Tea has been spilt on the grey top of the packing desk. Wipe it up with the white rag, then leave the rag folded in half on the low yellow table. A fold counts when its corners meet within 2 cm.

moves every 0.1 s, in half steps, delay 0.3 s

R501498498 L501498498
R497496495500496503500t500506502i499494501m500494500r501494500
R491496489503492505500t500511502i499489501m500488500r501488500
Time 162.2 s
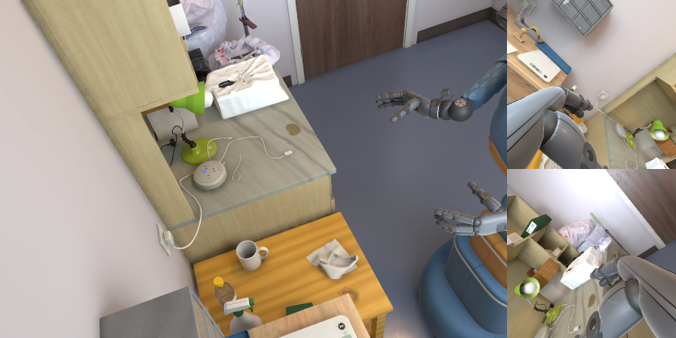C548 R567739512402514485485506599096t517487622i529606624m506607625r482607621e679715533 L585724404444513582581488557096t517513622i529394624m506393625r482393621e705731356

R484494481506484511500t500512501i499489501m500488500r501488500
R475492473508478515500t500512500i499488500m500488500r501489500
R469490468510474516500t500510500i499488500m500488500r501488500
R469490465513472516500t500511500i499489500m500488500r501488500
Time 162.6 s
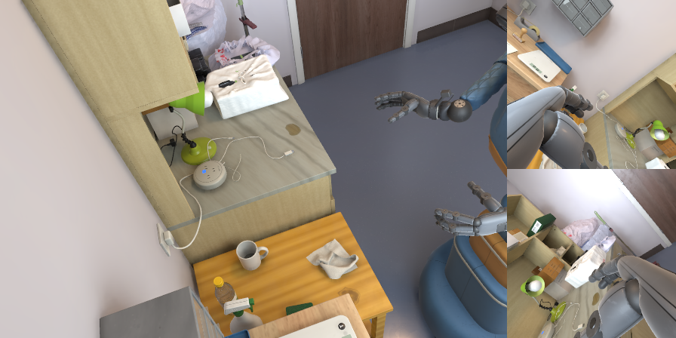C548 R565738509403510478478502598083t517497624i528596625m506597625r483596621e677715534 L585724403444513582581488557096t517513622i529394624m506393625r482393621e705731356

R470492464513472516500t500513500i499489500m500488500r501488500
R472492465513472516500t500511500i499488500m500488500r501488500
R472490465515472516500t500510500i499488500m500488500r501488500
R472490462517472514500t500509500i499493500m500489500r501490500
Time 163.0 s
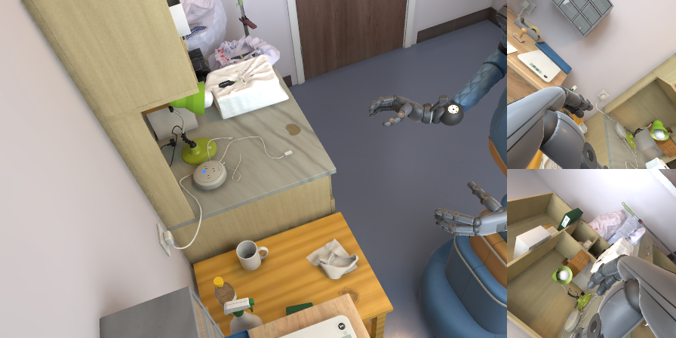C548 R558736501409501459459490591055t517510624i527582625m506582625r484582621e669716539 L585724404444513582581488557096t517513622i529394624m506393625r482393621e705731356

R473492464518472513500t500509500i499494500m500495500
R473492464519472511500t500502499i500496499
R474494462521472510500t501514496i499489497m500495498
R474494462521474510500t500501500i500499500m500499500
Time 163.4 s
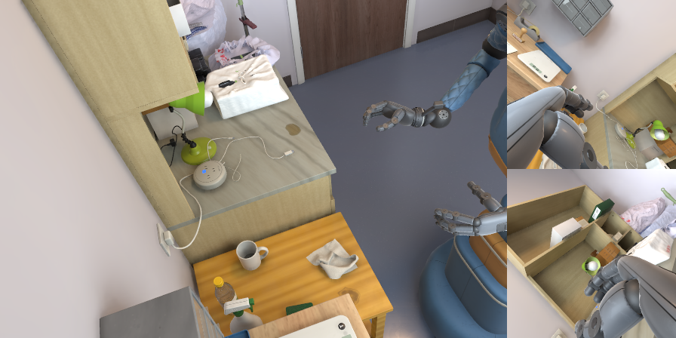C548 R551735492420497440443474578032t517522624i526571625m506569625r485569621e658715544 L585724404444513582581488557096t517513622i529394624m506393625r482393621e705731356

R474494462522474511500t500510498i500495499m500497499
R474494462523476510500t499496502i500505502m500501501 L503498500
R473496464525478508500i500503501
R475496465526478507500
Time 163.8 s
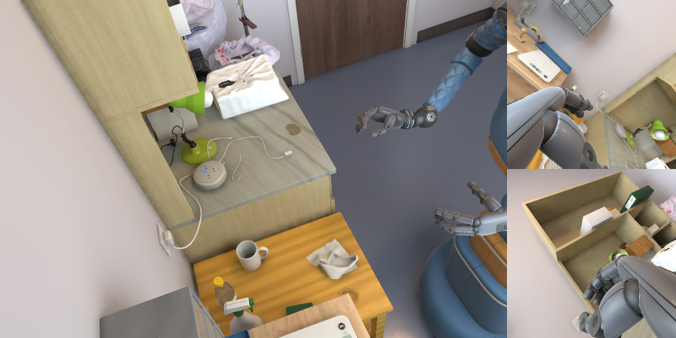C548 R546734483434502425431458559021t517529623i525565624m506567624r485569621e646713548 L585724404444513582581488557096t517513622i529394624m506393625r482393621e705731356

R475498465529478506500
R475500465529480506500
R475498465530482505500
R476498466530484505500
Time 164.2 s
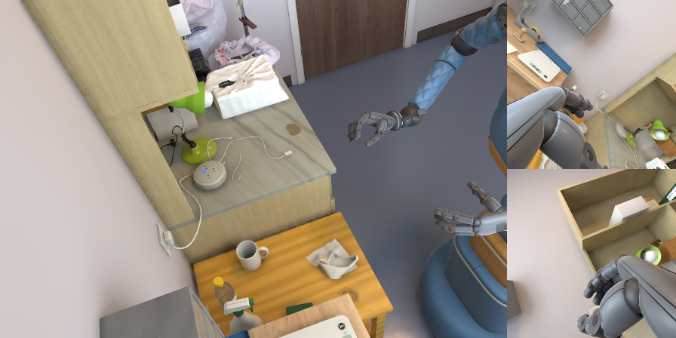C548 R540734475447515416426444537025t517526624i525568625m506568625r485569621e635711549 L585724404444513582581488557096t517513622i529394624m506393625r482393621e705731356

R475500468531486503500
R472502468534486503500
R472502471534488503500
R472500474534492503500
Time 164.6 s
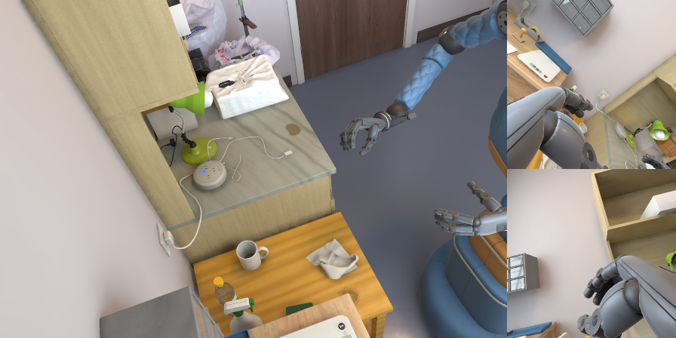C548 R534736468457533416425435513025t517526624i525568625m506568625r485569621e625708550 L585724404444513582581488557096t517513622i529394624m506393625r482393621e705731356

R471500472534494503500
R469500471534496503500
R470502474536498502500
R470502477534500500500
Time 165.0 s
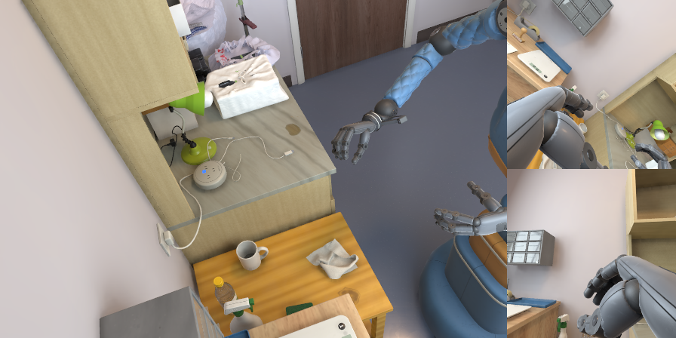C548 R527738462462554425426433490025t517526624i525568625m506568625r485569621e618708548 L585724404444513582581488557096t517513622i529394624m506393625r482393621e705731356

R469500478534502500500
R467500480536504502500
R467500483536508502500
R469498484534510503500
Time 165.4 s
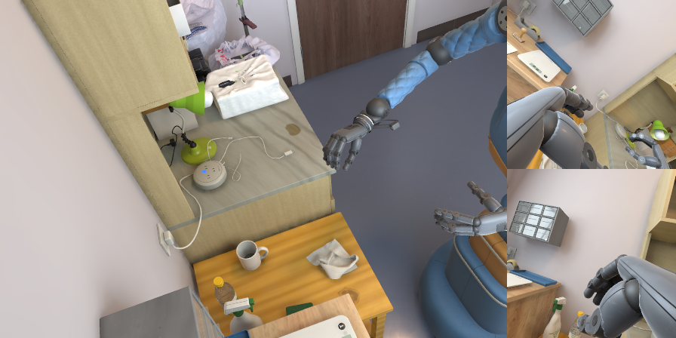C548 R519739457462571441427438472025t517526624i525568625m506568625r485569621e615714539 L585724404444513582581488557096t517513622i529394624m506393625r482393621e705731356

R471498485531510500500
R472496489528512501500
R478496492521510503500e486518451
R488496495514506502500
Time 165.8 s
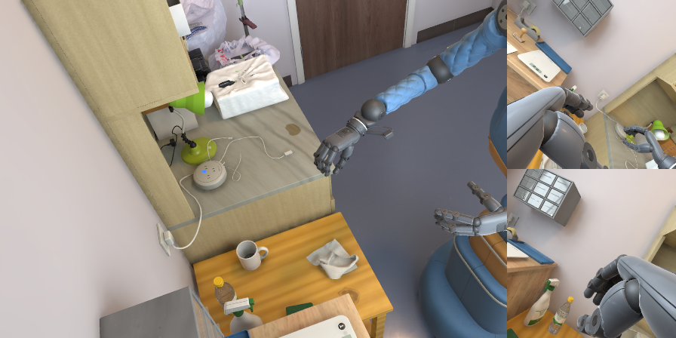C548 R512740454458584464425446461025t517526624i525568625m506568625r485569621e611721527 L585724404444513582581488557096t517513622i529394624m506393625r482393621e705731356

R496496499507504501500
hold
hold
hold
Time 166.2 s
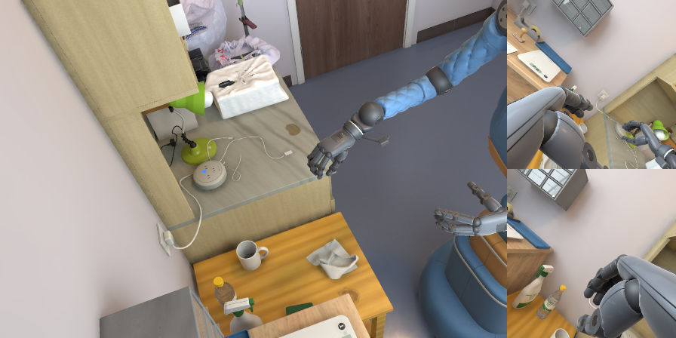C548 R508740454456587477423450460025t517526624i525568625m506568625r485569621e609724519 L585724404444513582581488557096t517513622i529394624m506393625r482393621e705731356

hold
hold
R504496498
hold
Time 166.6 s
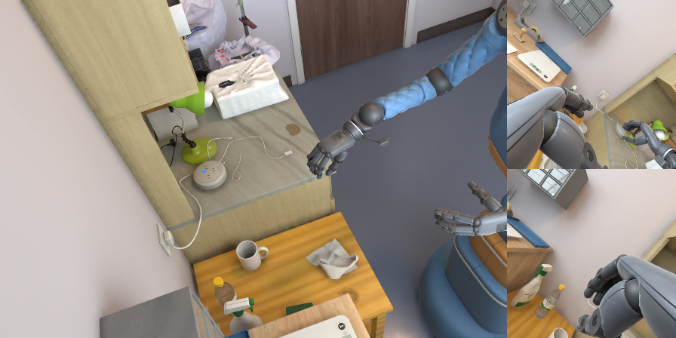C548 R508740454456587477423450460025t517526624i525568625m506568625r485569621e609724519 L585724404444513582581488557096t517513622i529394624m506393625r482393621e705731356

R504496498
hold
hold
R501498498
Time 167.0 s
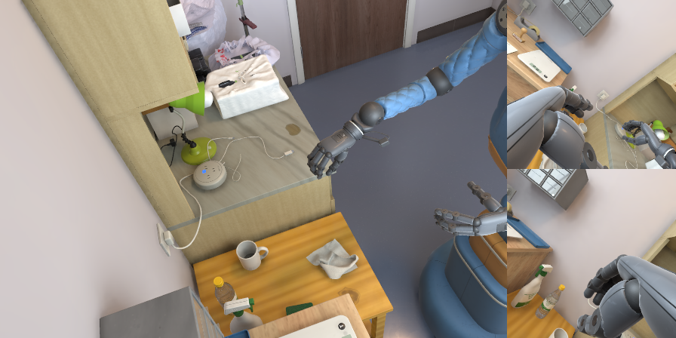C548 R508740453456587477423450460025t517526624i525568625m506568625r485569621e610724519 L585724404444513582581488557096t517513622i529394624m506393625r482393621e705731356

R501502498 L503502500
R503510500e497512500 L503510500e502514510
R503520500e497524500 L501520498e503524515
R502528501e497532500 L500528500e501532514
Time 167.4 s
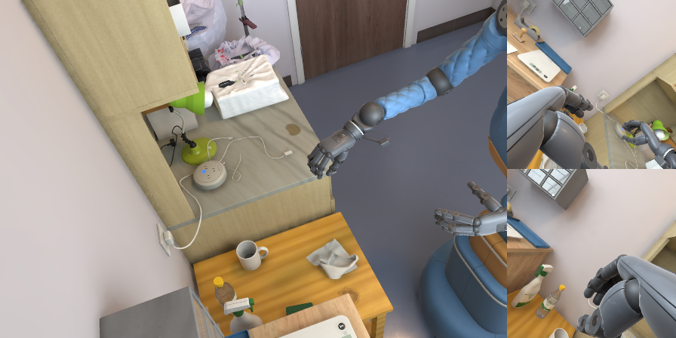C548 R508740453456587477423450460025t517526624i525568625m506568625r485569621e610724519 L585725404444513582581488557096t517513622i529394624m506393625r482393621e705731356

R500532500500500500500e497538500 L500532500e501536511
R503540500e498542499 L503540500e502538510
R503546500e501544498 L503546500e503538508
R503546500e500544500 L503548500e502538507
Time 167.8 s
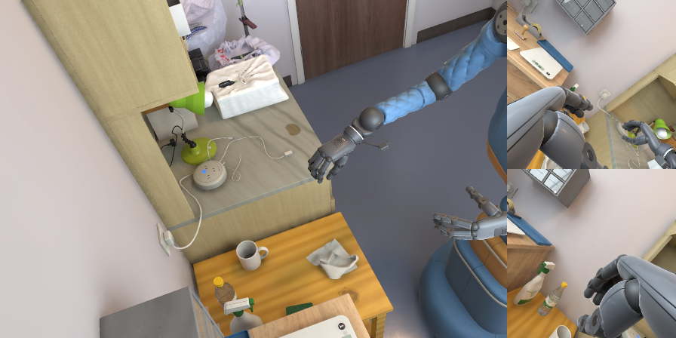C548 R508747453456587477423450460025t517526624i525568625m506568625r485569621e609731519 L585731404444513582581488557096t517513622i529394624m506393625r482393621e706738359

R501544498e498544499 L503544500e500538506
R500538500e497542500 L501538498e499538504
R503536500e497542500 L501536498e499538504
R503538500e497542500 L503538500e499538504
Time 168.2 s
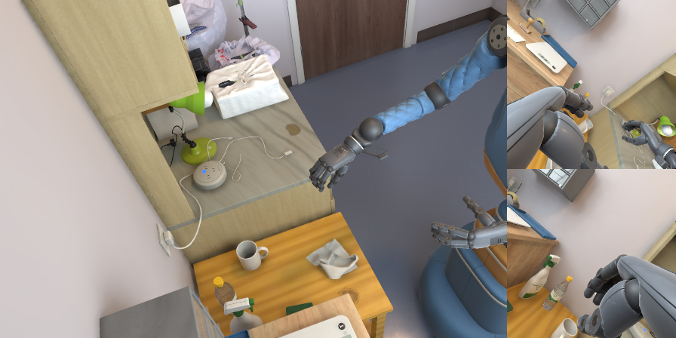C548 R508758453456587477423450460025t517526624i525568625m506568625r485569621e610741519 L585742404444513582581488557096t517513622i529394624m506393625r482393621e707746361

R502540501e497544500 L503540500e499538504
R502540501e497544500 L500540500e499538504
R501536498e496542499 L500538500e499536504
R501534498e496540499 L503534500501500498500e500534503
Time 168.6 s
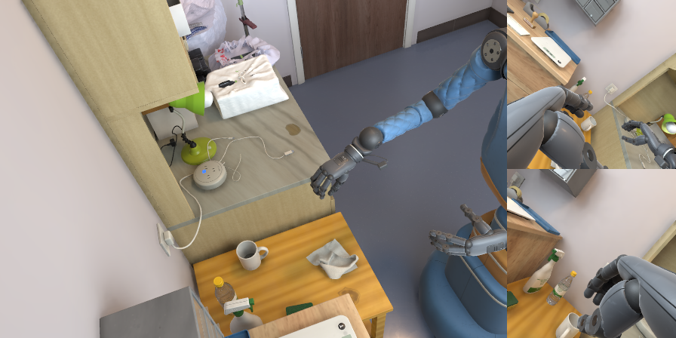C548 R508768453456587477423450460025t517526624i525568625m506568625r485569621e609751520 L585751404444513582581488557096t517513622i529394624m506393625r482393621e707754362

R503534500e494540500 L503534500e500534503
R503538500e497542500 L503538500e499534502
R501538498e496542499 L503540500e499534502
R501536498e496542499 L503536500e499534502
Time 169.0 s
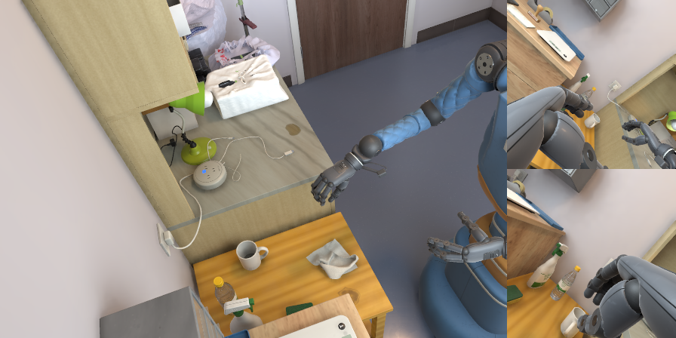C548 R508776453456587477423450460025t517526624i525568625m506568625r485569621e609760520 L585760404444513582581487557096t517513622i529394624m506393625r482393621e707762363

R502536501e497542500 L501536498e499534502
R502536501e496542502 L500536500e499534502
R503538500501500498500e496542502 L502538501e499534502
R503540500e497542500 L503540500e499534502
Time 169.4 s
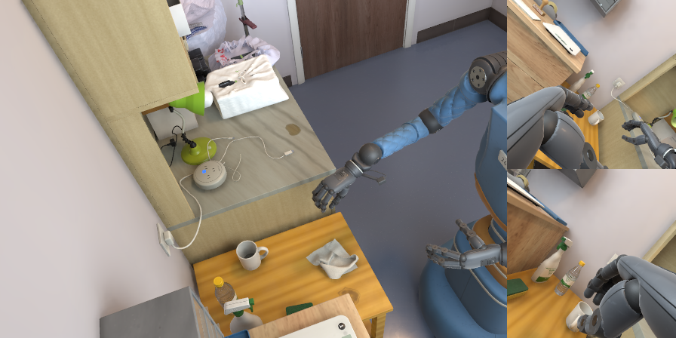C548 R508785453456587477423450460025t517526624i525568625m506568625r485569621e609770520 L585769404444513582581487557096t517513622i529394624m506393625r482393621e707769363

R501534498e497542500 L503536500e499532502
R502534501e497542500 L501536498e499532502
R502538501e499542502 L503538500e499532502
R503538500e497542500 L503538500e498532499
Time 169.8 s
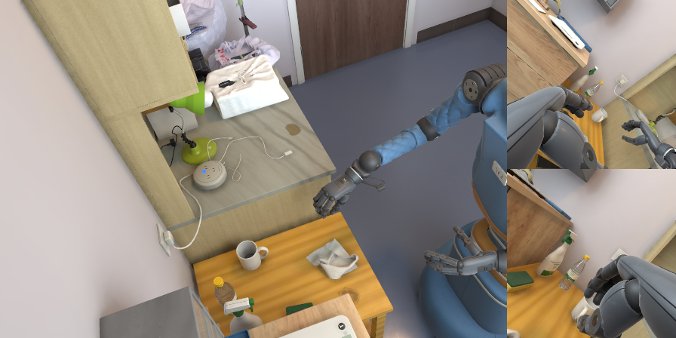C548 R508795453457587477423451459025t517526624i525568625m506568625r485569621e608779520 L585778404444513582581487557096t517513622i529394624m506393625r482393621e707776363

R501534498e497542500 L502536501e497532500
R501536498499500502500e497542500 L501536498e497532500
R503536500e499542502 L501536498e497530500
R503534500e496540502 L503536500e498530499
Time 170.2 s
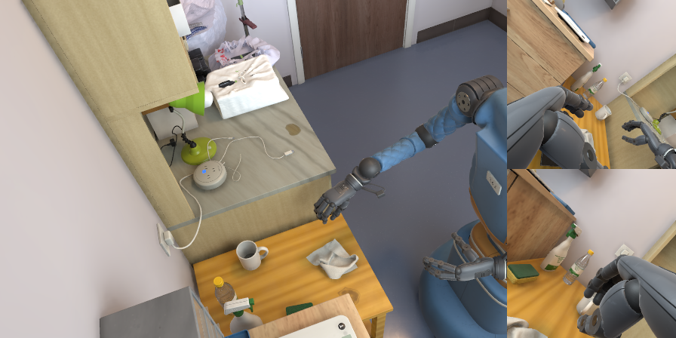C548 R508803453457587477423451459025t517526624i525568625m506568625r485569621e608789521 L585787404444513582581487557096t517513622i529394624m506393625r482393621e708783364

R500532500e494540500 L503534500e499528502
R500526500e494540500 L503530500e499528502
R503518500e494536500 L502522501499500502500e497526503
R503510500e496524502 L502514501e497516503
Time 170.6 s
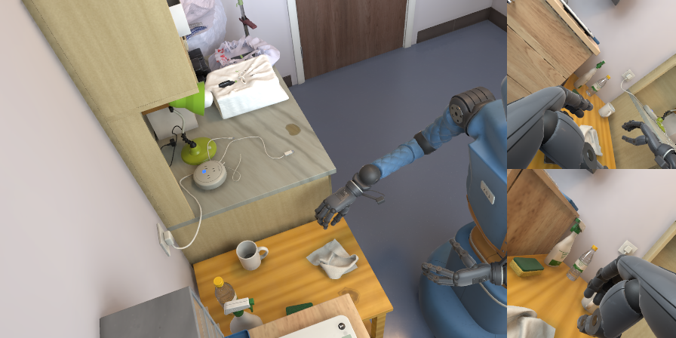C548 R508812453456587477423451460025t517526624i525568625m506568625r485569621e608798521 L585796403444513582581487557096t517513622i529394624m506393625r482393621e708789364

Re497510500 L503504500e499508502
Le499502502
hold
hold
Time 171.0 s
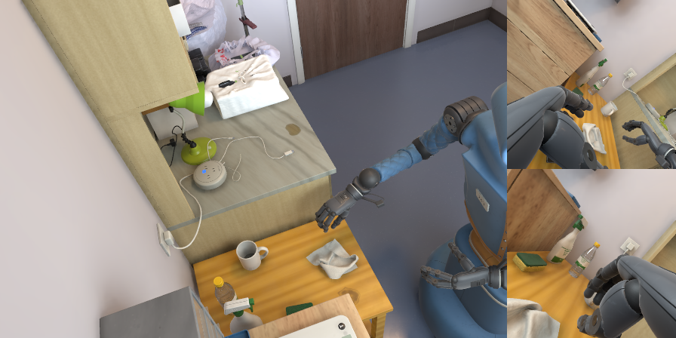C548 R508815453456587477423450460025t517526624i525568625m506568625r485569621e607803522 L585799404444513582581488557096t517513622i529394624m506393625r482393621e708793364

hold
R500500497
R492508493505500494500
R481520489509498487500
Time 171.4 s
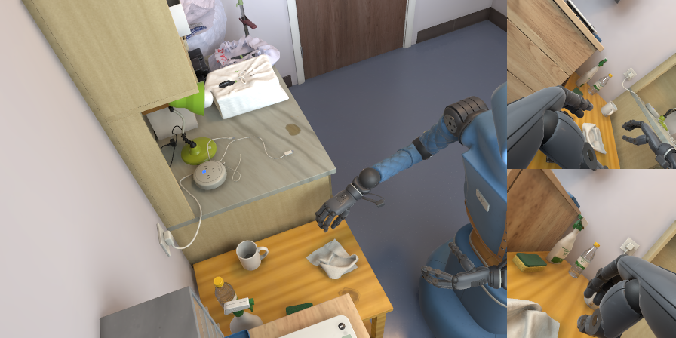C548 R508815453456587477423450460025t517526624i525568625m506568625r485569621e607803521 L585799404444513582581488557096t517513622i529394624m506393625r482393621e708793364

R472532484511498478500
R467538480515498473500
R464540477516498472500
R461542477516498472500
